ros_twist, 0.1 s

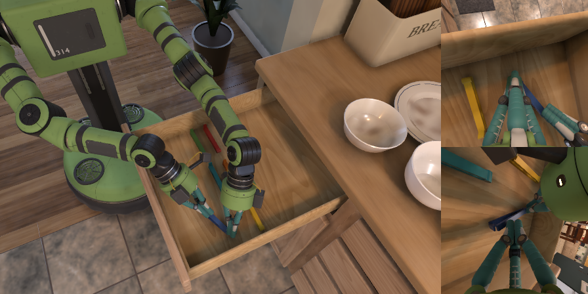R 682 159 40, 59 40 -70, 38 63 68, 2. L 751 199 20, 47 -30 -83, 16 -90 42, 2. Camera 956 23 843, -46 27 -85, 43 90 5

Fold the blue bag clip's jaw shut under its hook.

right_twist: {linear: {x: -0.002, y: 0.004, z: -0.040}, angular: {x: 0.00, y: 0.00, z: 0.00}}
right_gripper: {position: 0.000}
left_twist: {linear: {x: 0.000, y: 0.000, z: 0.000}, angular: {x: 0.00, y: 0.00, z: 0.00}}
left_gripper: {position: 0.000}
